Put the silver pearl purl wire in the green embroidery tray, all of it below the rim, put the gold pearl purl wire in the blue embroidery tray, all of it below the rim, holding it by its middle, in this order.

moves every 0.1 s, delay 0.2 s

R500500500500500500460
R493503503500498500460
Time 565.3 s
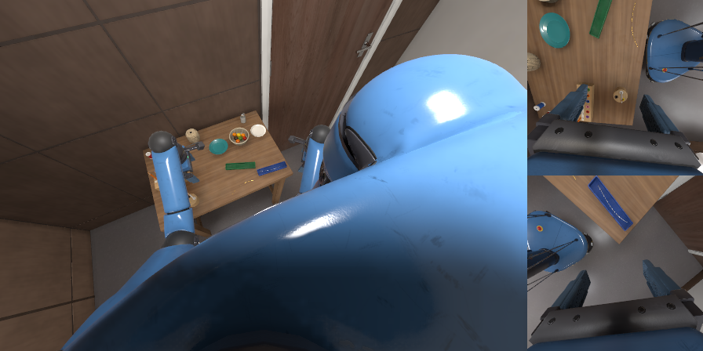C566 R543682349493599510522491597094e531647268 L420670331504600508531506405094e435637252

R481508508499494499460
R472516512498491499500
R468526514498488499460
R468534514498487498460
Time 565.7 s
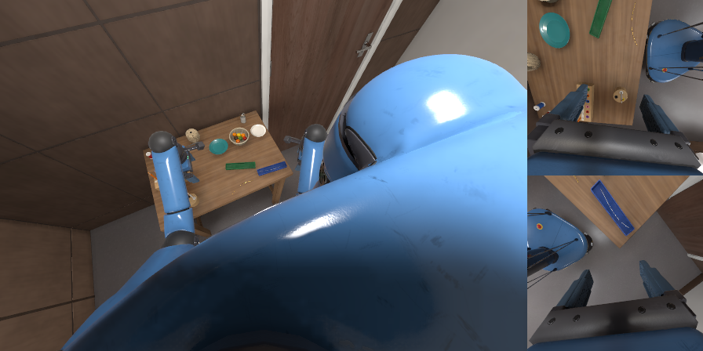C566 R537685352494599509516492598076e532647270 L420670331504600508531506405094e435637253

R470538513498487498460
R472539512498487498468
R473540511499487498500
R474542511499487499500
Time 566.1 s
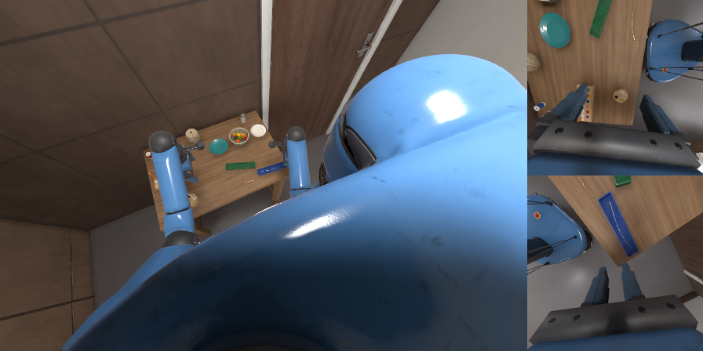C566 R524700358496600504497496600019e532648275 L420670331504600508531506405094e435637252

R476543510499487499500
R480538509499488498500
R484531508499490498500
R490521505500493499500
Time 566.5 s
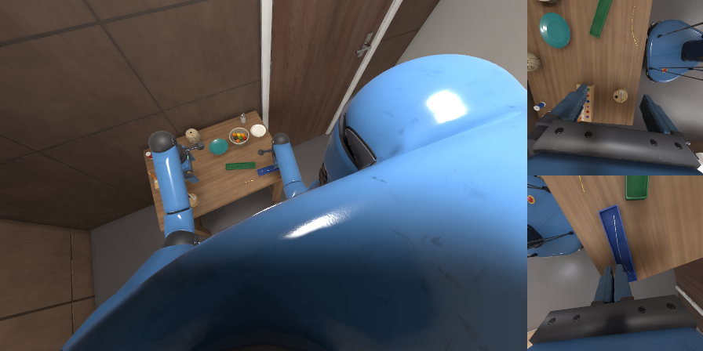C566 R512721363499600500475499597007e530647286 L420670331504600508531506405094e435637252

R495510502
L500499499
hold
hold
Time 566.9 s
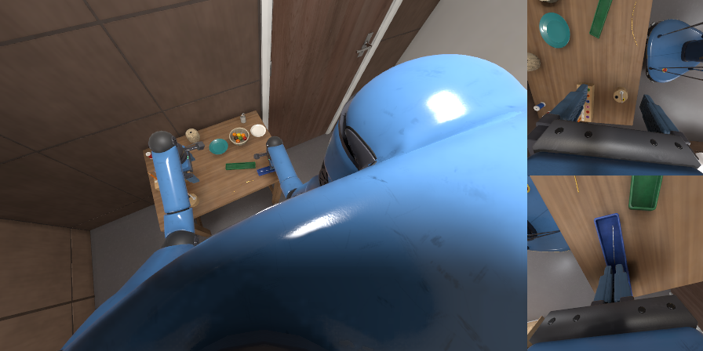C566 R509727364500600500469500595007e528646289 L420670331504600508531506405094e435637252

R500500500
hold
R500505501
R501511501499500500500
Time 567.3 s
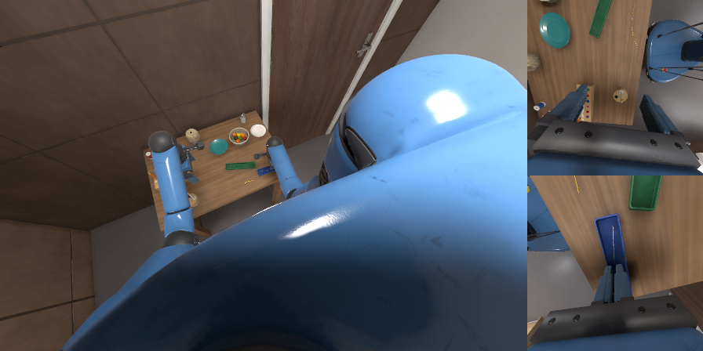C566 R509727364500600500469500595007e528646289 L420669331504600508531506405094e435637252

R502513501
R501512501
R500509500
R500506499
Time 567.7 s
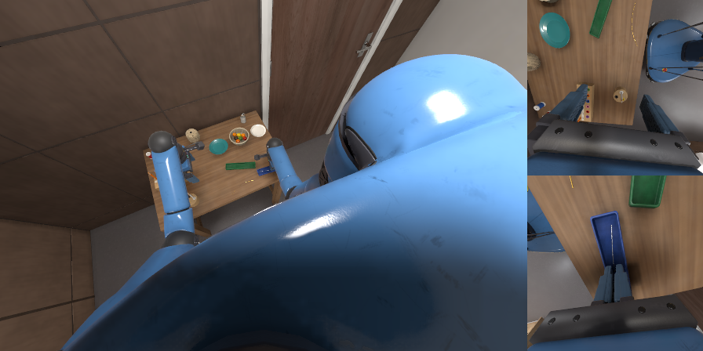C566 R509731365500600499469501595007e528646292 L420669331504600508531506405094e435637252

R500504499
R500503500
hold
hold
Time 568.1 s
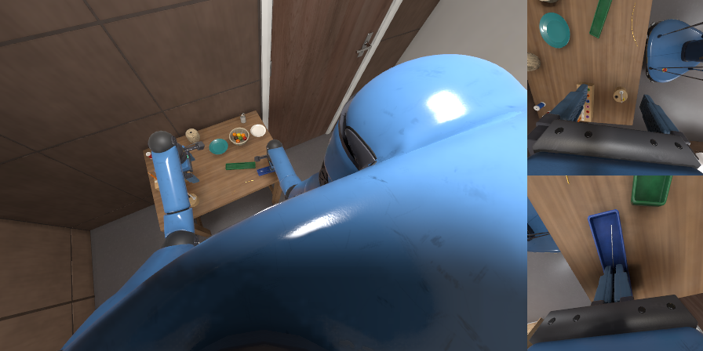C566 R509734365500600499469501595007e527645293 L420669331504600508531506405094e435637252

hold
hold
R500501500
hold
hold
R500501500500500500497
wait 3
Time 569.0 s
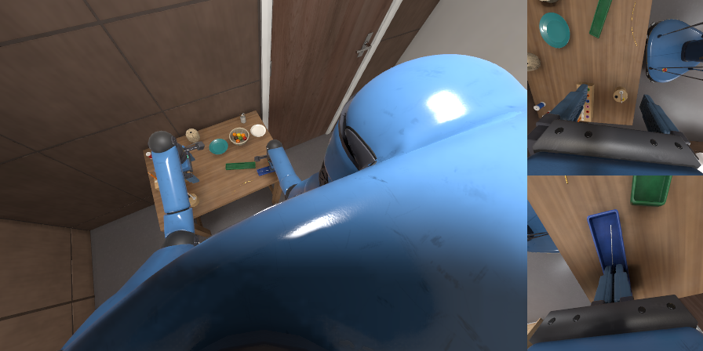C566 R509734365500600500469500595007e527645293 L420669331504600508531506405094e435637253

hold
hold
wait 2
R500496499
R500490499
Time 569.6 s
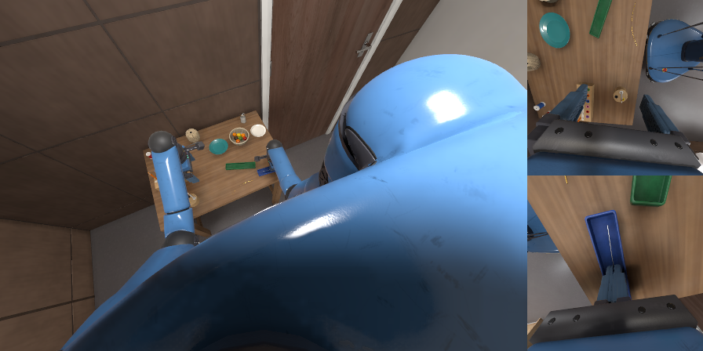C566 R509734365500600500469500595001e527645293 L420669331504600508531506405094e435637252

R500483500
R500479500
R500479500
R500481500
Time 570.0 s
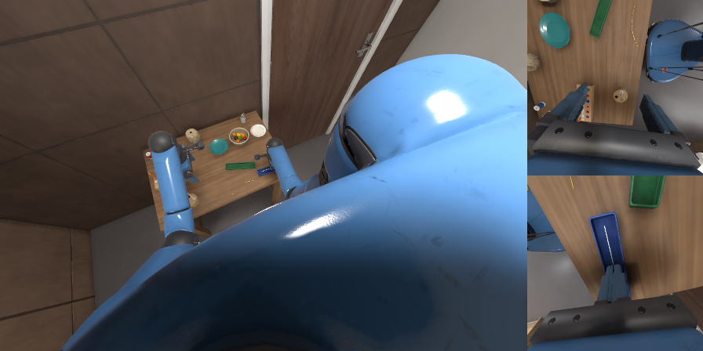C566 R509728364500600500469500595001e528646290 L420670331504600508531506405094e435637252

R500488500
hold
hold
hold
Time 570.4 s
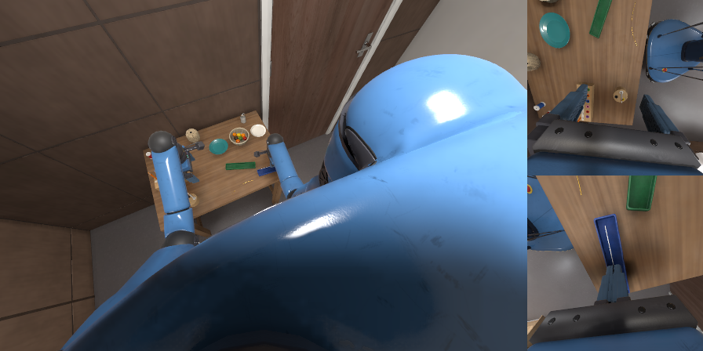C566 R509722365500600500469500595001e528646289 L420669331504600508531506405094e435637252

R486497501500502500500
R471495503500504500500
R460495504500506500500
R453496504500507500500
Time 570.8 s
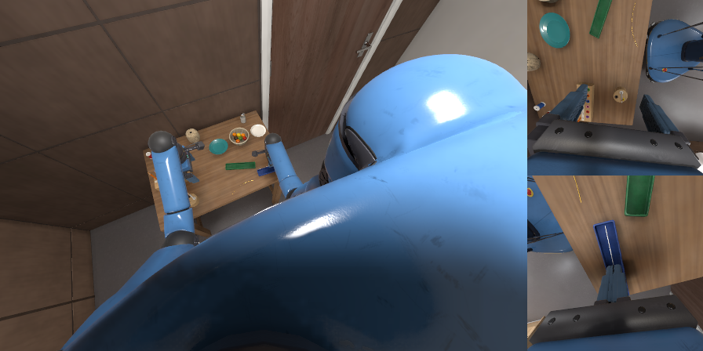C566 R503721365500600500472500596001e527646291 L420669331504600508531506405094e435637252

R450498505500507500500
R450501505500507501500
R450504505500508501500
R451505505500508501500
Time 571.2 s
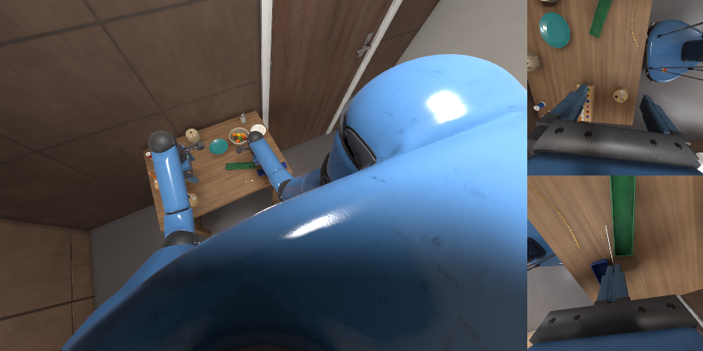C566 R482721367500600500483500598001e519643299 L420670331504600508531506405094e435637252

R459506503501506500500
R469506502501504500500
R482504501500503501500
R493501501
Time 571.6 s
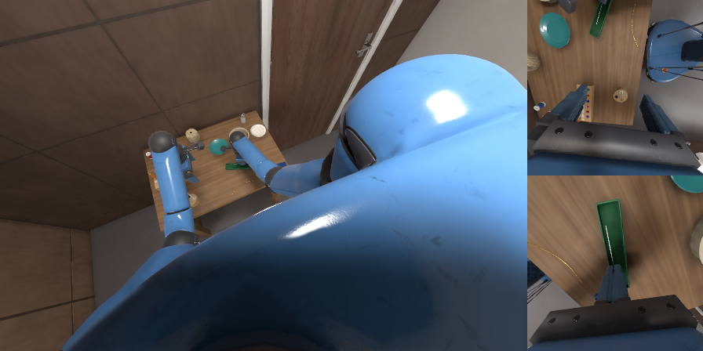C566 R463724369501600500492500600001e507637308 L420670331504600508531506405094e436637252

hold
hold
hold
R500500500
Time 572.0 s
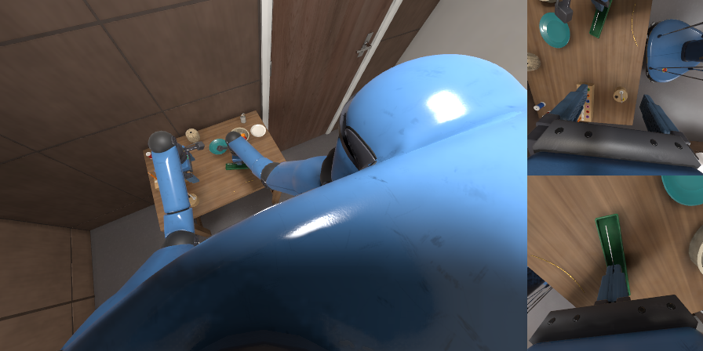C566 R461724369500600500493500600001e506636309 L420670331504600508531506405094e435637252

hold
hold
hold
hold
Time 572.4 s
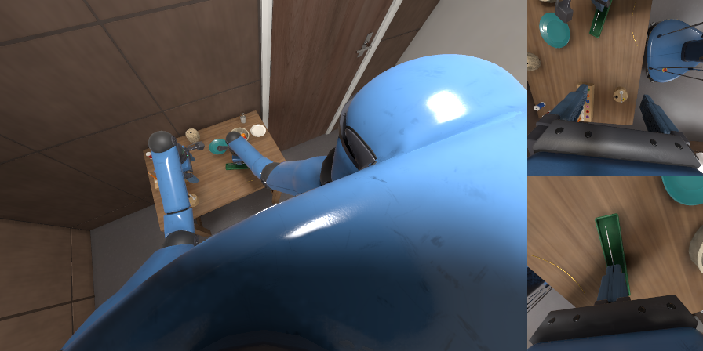C566 R461724369500600500493500600001e506636309 L420670331504600508531506405094e435637252

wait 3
R500502500
R500510503500501500500
R501518505
R501516503500501500500
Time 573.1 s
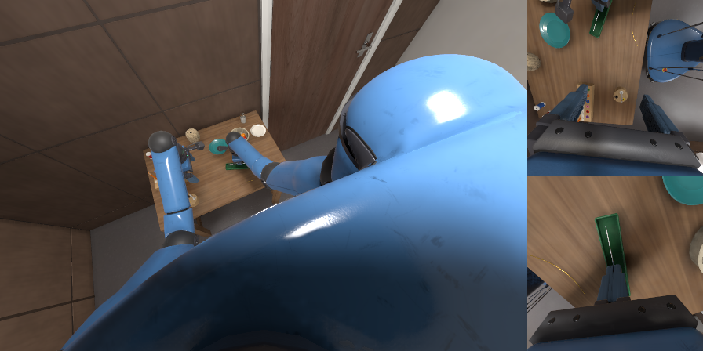C566 R461726370500600500494500600001e505635311 L420669331504600508531506405094e435637252

R500511499
R500507497
R500504496
R500504497
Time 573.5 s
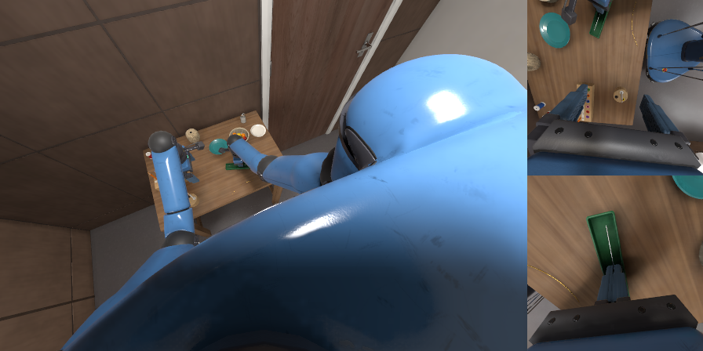C566 R462732370500600500495500600001e503633314 L420670331504600508531506405094e435637252

R501505498
R500503500
hold
hold
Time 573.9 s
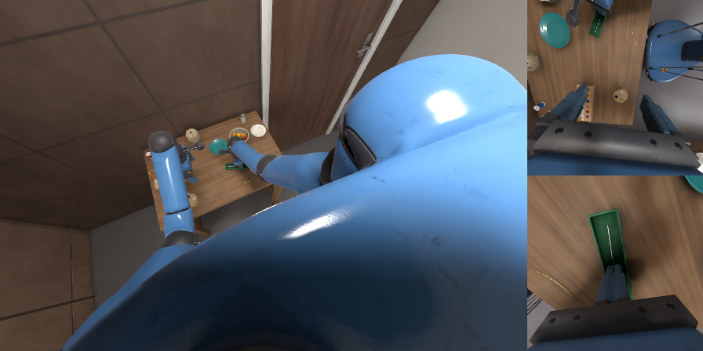C566 R462734369500600500495500600001e502632315 L420669331504600508531506405094e435637253

hold
R500499499500500500508
hold
R500500500
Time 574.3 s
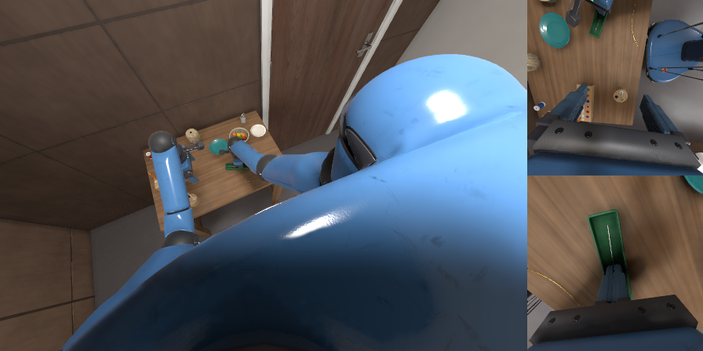C566 R462734369500600500495500600001e502632315 L420670331504600508531506405094e435637252

hold
hold
hold
R500491500
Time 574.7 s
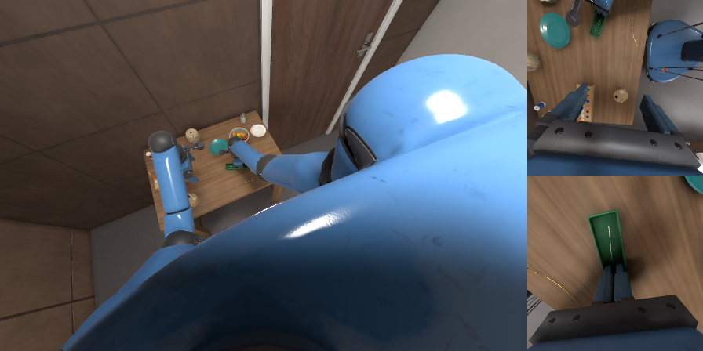C566 R462734369500600500495500600008e502632315 L420670331504600508531506405094e435637252

R500481499500499500500
R501474494500493500500
R502472487500487500500
R502477478500485500500
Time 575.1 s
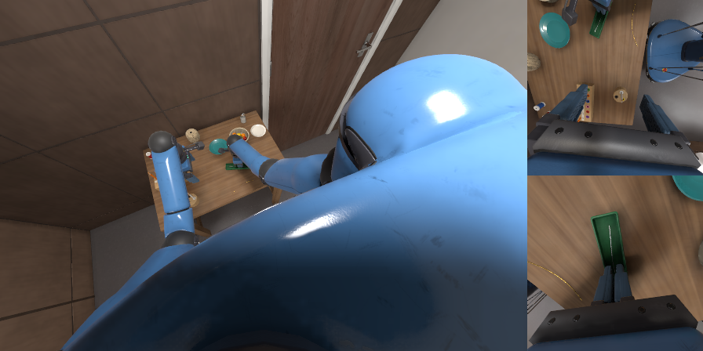C566 R462728369500600500493500600008e504634312 L420670331504600508531506405094e435637252

R502484471500484500500
R502493466500484499500
R502500464500484499500
R502506464499483500500
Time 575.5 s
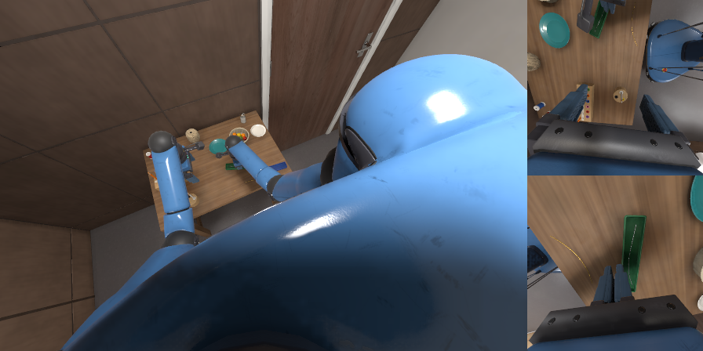C566 R462719357500600501468499595008e513642297 L420669331504600508531506405094e435637252

R502509467499484500500
R502511473500487500500
R502511480500490500500
R501508489499494500500
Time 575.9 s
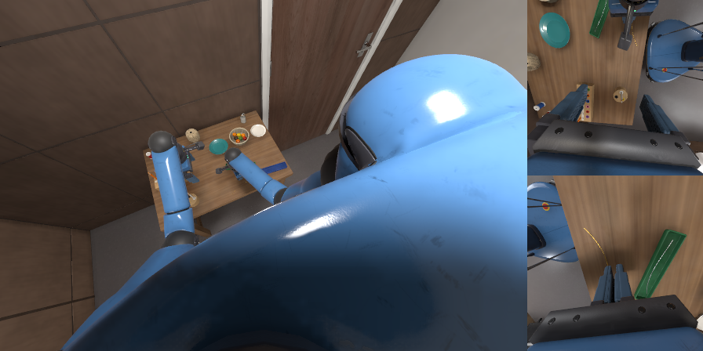C566 R463722344500600500448500586008e517645289 L420669331504600508531506405094e435637252

R500503496
R500501499500499500500
hold
hold
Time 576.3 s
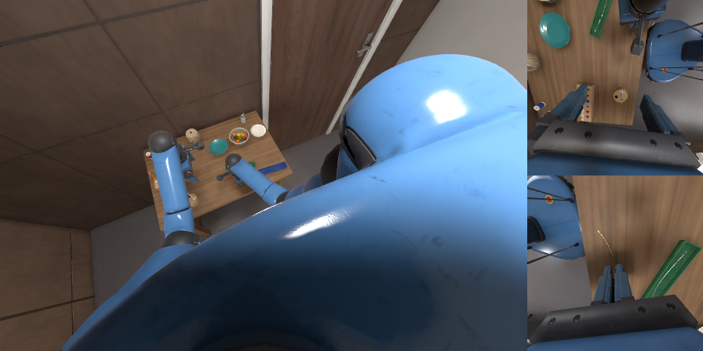C566 R464725340500600500442500581008e519646286 L420670331504600508531506405094e435637252

hold
R501513500
R502526500
R501523500
R500514500500500501500
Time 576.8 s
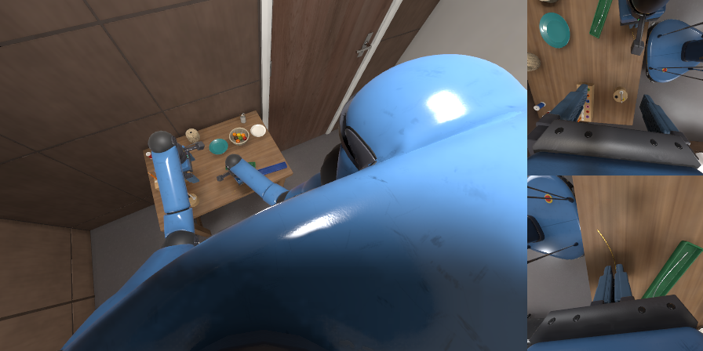C566 R464729340500600500442500581008e518645288 L420669331504600508531506405094e435637253

R500507500
R501504500
R500501500
hold
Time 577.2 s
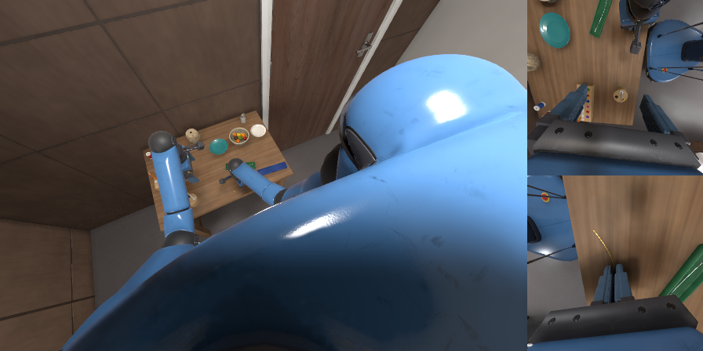C566 R464735339500600500442500581008e517645288 L420670331504600508531506405094e435637252

hold
R500500500500500500497
hold
hold
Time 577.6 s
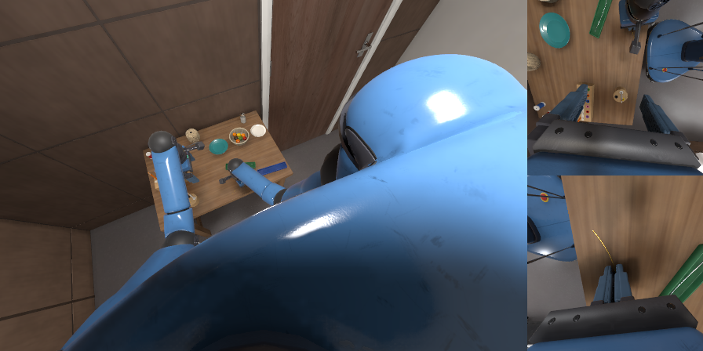C566 R464735340500600500442500581008e517645289 L420669331504600508531506405094e435637252

hold
hold
R500501500
hold
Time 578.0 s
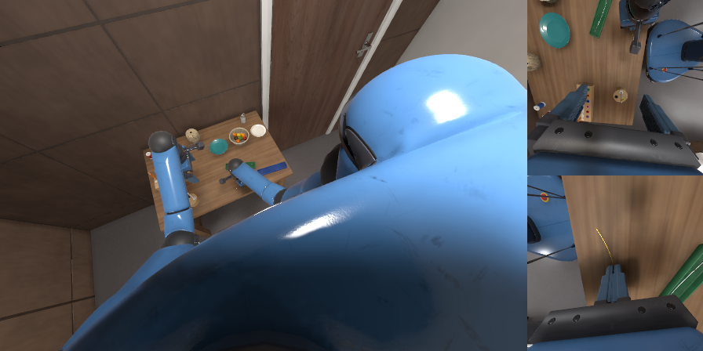C566 R464735340500600500442500581001e517645289 L420669331504600508531506405094e435637253

hold
hold
R500495500
R500489500
R500483500
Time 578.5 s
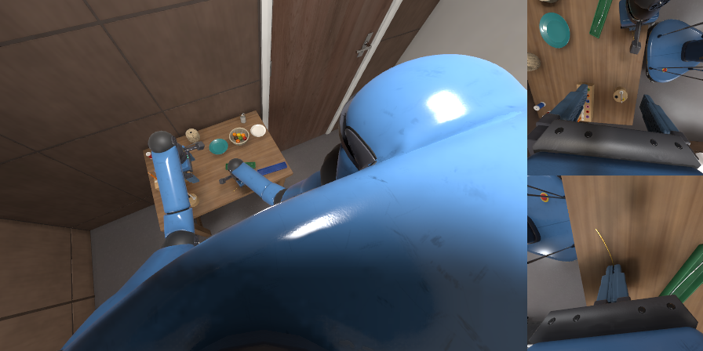C566 R464735340500600500442500581001e517645289 L420669331504600508531506405094e435637252

R500479499
R500478500
R500481500
R500489500
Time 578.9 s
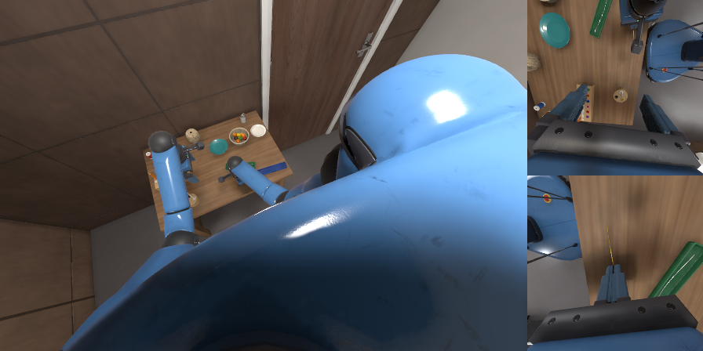C566 R464727339499600500442500581001e520646286 L420670331504600508531506405094e435637252

R500496500
hold
R500500500
hold
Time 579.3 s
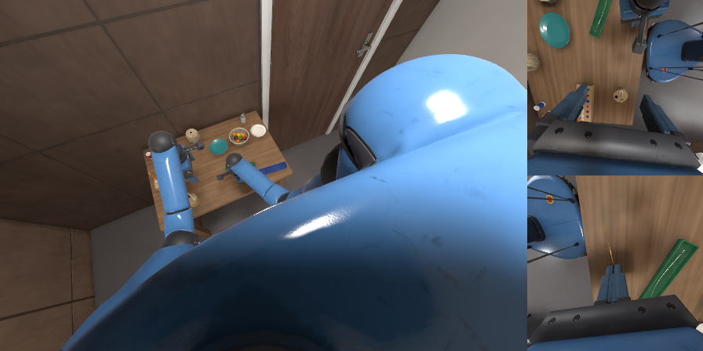C566 R464723340500600500442500581001e520646286 L420669331504600508531506405094e435637252

hold
hold
hold
hold
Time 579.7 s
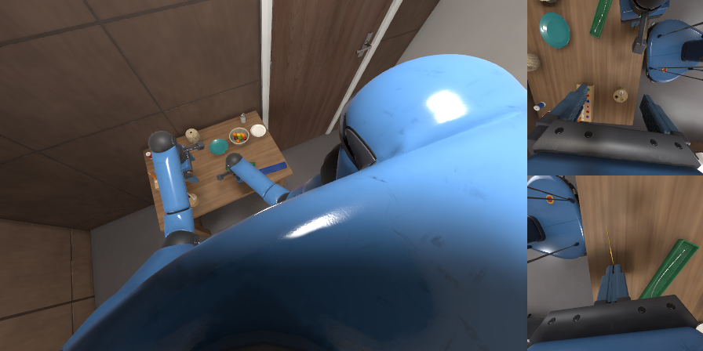C566 R464723340500600500442500581001e520646286 L420669331504600508531506405094e435637252

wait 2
R513497507500502500500
R527495515500505500500
R538495521500507500500
R545496525500508500500
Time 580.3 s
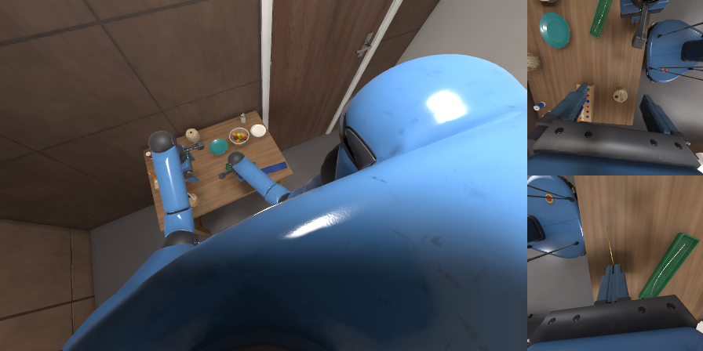C566 R468722342500600500444500583001e521646285 L420670331504600508531506405094e436637252

R548498527500509500500
R548500527500509499500
R547503526500509499500
R545505526500509499500
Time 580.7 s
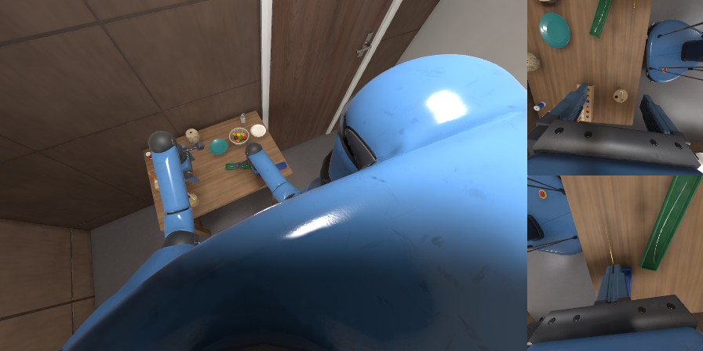C566 R487721353499600500455500589001e526647284 L420669331504600508531506405094e435637252

R539506522501507499500
R530506517501505499500
R518505510500503499500
R508502505
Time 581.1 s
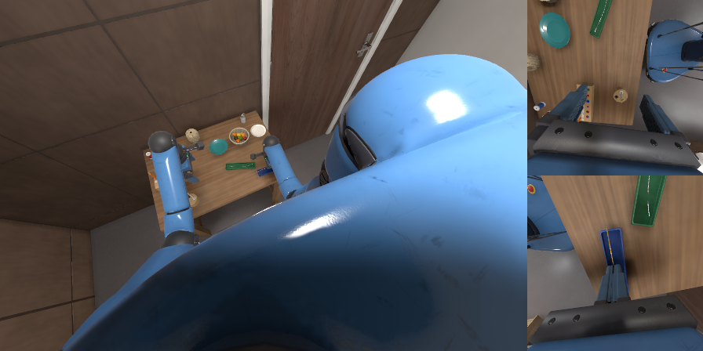C566 R505723363499600500465500594001e528646288 L420670331504600508531506405094e435637252

hold
hold
hold
hold
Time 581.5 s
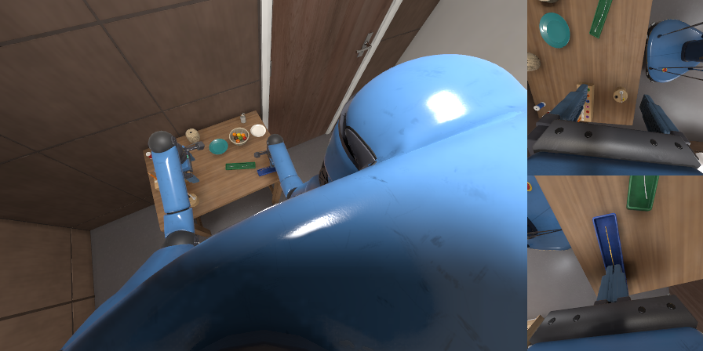C566 R509724365500600500467500594001e528646290 L420670331504600508531506405094e435637252

R501502497501500500500
R501504494
R501504495
R500503498
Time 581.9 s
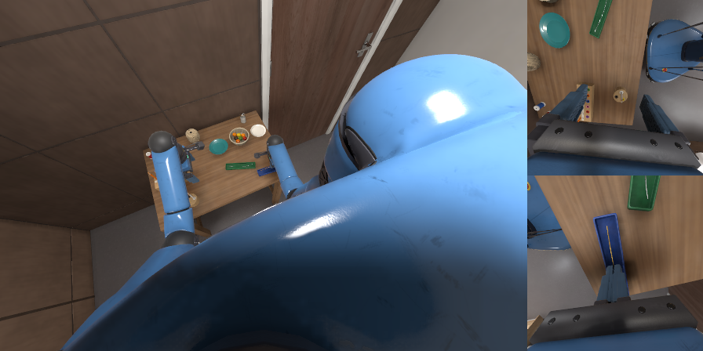C566 R509725364500600501467499594001e528646289 L420670331504600508531506405094e435637252

R500506500
R499509502500499500500
R499509504
R498509505
